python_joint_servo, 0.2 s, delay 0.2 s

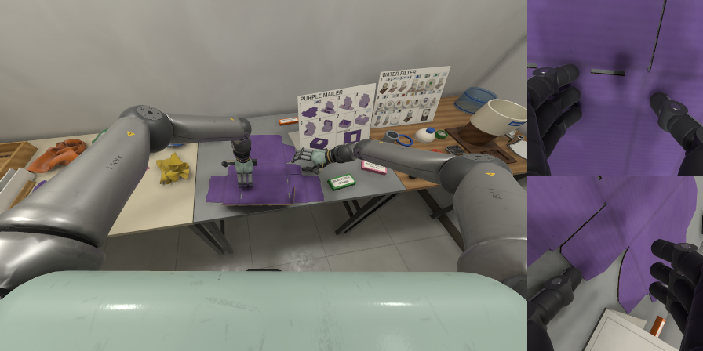R joints 68 41 -105 66 -18 26 57, 659 -181 866, 29 67 -68, 27 62 73, 65, tips 0 -41 145, 23 41 147, 0 41 147, -23 41 147. L joints 83 7 -122 61 -57 10 -30, 590 83 840, -1 0 -100, 100 2 -1, 66, tips 0 43 144, 23 -41 146, 0 -41 147, -23 -40 146. Torso joints 837. Base. Head 0 56. Camera 120 -2 1552, 56 0 -83, 0 -100 0
right.servo_j([1.194, 0.719, -1.838, 1.144, -0.319, 0.459, 1.001])
right.gripper.move(0.065)
right.move_thumb(0.000, -0.041, 0.145)
right.move_index(0.023, 0.041, 0.147)
right.move_middle(0.000, 0.041, 0.147)
right.move_ring(-0.023, 0.041, 0.147)
left.servo_j([1.450, 0.123, -2.134, 1.063, -1.003, 0.175, -0.531])
left.gripper.move(0.066)
left.move_thumb(0.000, 0.043, 0.144)
left.move_index(0.023, -0.041, 0.146)
left.move_middle(0.000, -0.041, 0.147)
left.move_ring(-0.023, -0.040, 0.146)
torso.move(0.837)
base.move(0.000, 0.000, 0.000)
head.move(0.003, 0.976)

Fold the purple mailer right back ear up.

right.servo_j([1.186, 0.700, -1.829, 1.145, -0.318, 0.444, 1.008])
right.gripper.move(0.073)
right.move_thumb(0.000, -0.050, 0.145)
left.servo_j([1.425, 0.121, -2.145, 1.044, -0.975, 0.169, -0.547])
left.gripper.move(0.071)
left.move_thumb(0.000, 0.046, 0.145)
left.move_index(0.023, -0.037, 0.147)
left.move_middle(0.000, -0.042, 0.147)
left.move_ring(-0.023, -0.041, 0.147)
torso.move(0.836)
